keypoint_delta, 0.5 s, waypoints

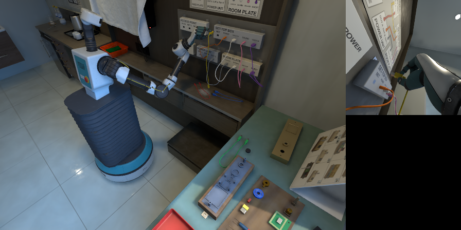R 195 437 1195, 98 1 -19, 0 -100 -6, 0, tips 16 35 124, 17 57 125, 7 45 63, -10 43 56, -22 42 51. Base. Camera 1643, -5 68 73, 100 7 0

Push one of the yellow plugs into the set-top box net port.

R524533515500498507501507508t500507498i500493498m500500501r500500501l501500501 B500500500
